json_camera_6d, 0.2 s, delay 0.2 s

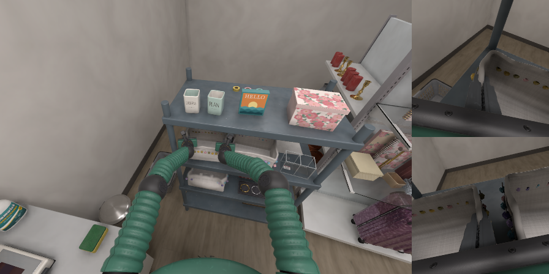R 126 24 1048, 12 -29 95, 99 10 -9, 2. L -121 0 1070, -10 -29 95, 99 -8 8, 2. Base. Head 0 45. Camera 932, 0 -71 -71
{"right": {"position": [0.126, 0.024, 1.048], "rotation": [0.067, -0.952, -0.298, 0.991, 0.099, -0.094], "gripper": 0.002}, "left": {"position": [-0.121, 0.000, 1.070], "rotation": [-0.052, -0.954, -0.296, 0.993, -0.079, 0.082], "gripper": 0.002}, "base": [0.000, 0.000, 0.000], "head": [0.000, 0.779]}

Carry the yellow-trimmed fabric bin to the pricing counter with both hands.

{"right": {"position": [0.126, 0.021, 1.042], "rotation": [0.067, -0.952, -0.299, 0.991, 0.100, -0.094], "gripper": 0.001}, "left": {"position": [-0.121, -0.003, 1.064], "rotation": [-0.052, -0.954, -0.296, 0.993, -0.080, 0.082], "gripper": 0.000}, "base": [0.000, 0.000, 0.000], "head": [0.002, 0.781]}
